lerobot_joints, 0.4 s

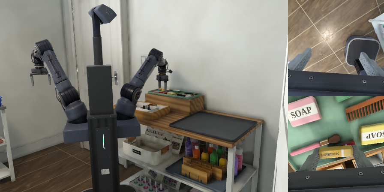R joints 41 31 16 65 -27 76 44, 471 -534 169, 0 -1 -100, -93 -38 0, 71. L joints 19 9 -3 83 -18 82 -20, 400 436 275, 0 0 -100, 0 -100 0, 110. Torso joints 484. Base. Camera -1534 2 552, 96 -18 -21, -19 -98 -2
{"right_j1.pos": 41.1, "right_j2.pos": 31.1, "right_j3.pos": 15.6, "right_j4.pos": 64.8, "right_j5.pos": -26.6, "right_j6.pos": 76.0, "right_j7.pos": 43.8, "right_grip.pos": 64, "left_j1.pos": 18.6, "left_j2.pos": 8.5, "left_j3.pos": -2.9, "left_j4.pos": 82.5, "left_j5.pos": -18.3, "left_j6.pos": 81.8, "left_j7.pos": -20.0, "left_grip.pos": 100, "t1.pos": 483.8, "forward.pos": 0.0, "left.pos": 0.0, "turn_left.pos": 0.0}

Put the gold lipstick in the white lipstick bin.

{"right_j1.pos": 43.3, "right_j2.pos": 11.9, "right_j3.pos": 9.6, "right_j4.pos": 97.4, "right_j5.pos": -21.3, "right_j6.pos": 60.8, "right_j7.pos": 70.9, "right_grip.pos": 55, "left_j1.pos": 18.6, "left_j2.pos": 8.6, "left_j3.pos": -2.9, "left_j4.pos": 82.4, "left_j5.pos": -18.3, "left_j6.pos": 81.8, "left_j7.pos": -20.0, "left_grip.pos": 100, "t1.pos": 483.8, "forward.pos": 0.1, "left.pos": 0.1, "turn_left.pos": 0.0}
